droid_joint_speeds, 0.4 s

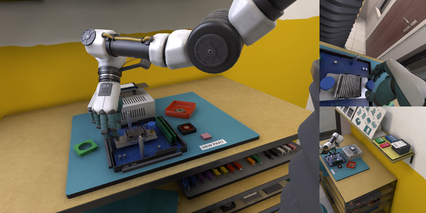R joints 40 17 53 49 -105 -104, 500 -295 68, 1 0 -100, -17 98 0, 29, tips 15 24 124, 24 68 125, 6 69 125, -10 40 66, -21 39 59. Torso joints 455. Base. Camera 233 118 356, 28 -86 -42, -96 -27 -7

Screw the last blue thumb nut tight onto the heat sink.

[0.48, -0.14, -0.89, -0.47, -0.05, -0.91, 0.70, 0.000, 0.000, 0.000, 0.000, 0.000, 0.000, 0.000, 0.000, 0.000, 0.000, 0.000, 0.000, 0.000, 0.000, 0.000, 0.000, 0.000, 0.000, 0.000]
